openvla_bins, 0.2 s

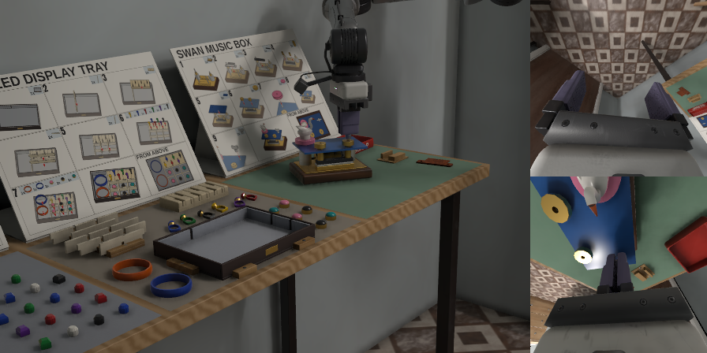R 177 -103 1641, 3 96 29, -24 -27 93, 3. L 705 -198 1423, 3 96 29, -99 -1 14, 94. Base. Camera 479, -3 -96 -29

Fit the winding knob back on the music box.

128 131 129 128 128 128 0 128 128 128 128 128 128 255 128 128 128
